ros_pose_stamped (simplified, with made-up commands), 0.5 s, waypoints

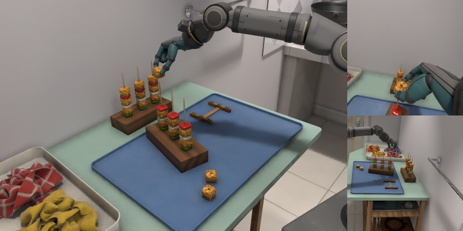R 597 259 240, 0 59 -81, 100 1 0, 14, tips 13 20 105, 13 56 106, 5 38 53. Base. Camera -141 634 578, 75 -42 -51, -51 -86 -5
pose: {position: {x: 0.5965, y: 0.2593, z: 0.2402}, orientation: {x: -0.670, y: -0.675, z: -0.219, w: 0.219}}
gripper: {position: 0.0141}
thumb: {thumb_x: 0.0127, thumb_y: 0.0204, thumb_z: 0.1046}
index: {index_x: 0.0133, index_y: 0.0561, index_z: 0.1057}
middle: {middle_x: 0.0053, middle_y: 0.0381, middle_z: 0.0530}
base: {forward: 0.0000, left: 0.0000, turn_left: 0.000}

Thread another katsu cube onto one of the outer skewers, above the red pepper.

pose: {position: {x: 0.5935, y: 0.2627, z: 0.2239}, orientation: {x: -0.670, y: -0.674, z: -0.219, w: 0.219}}
gripper: {position: 0.0000}
thumb: {thumb_x: 0.0136, thumb_y: 0.0294, thumb_z: 0.1026}
index: {index_x: 0.0144, index_y: 0.0463, index_z: 0.1033}
middle: {middle_x: 0.0053, middle_y: 0.0382, middle_z: 0.0530}
base: {forward: 0.0001, left: -0.0002, turn_left: 0.000}
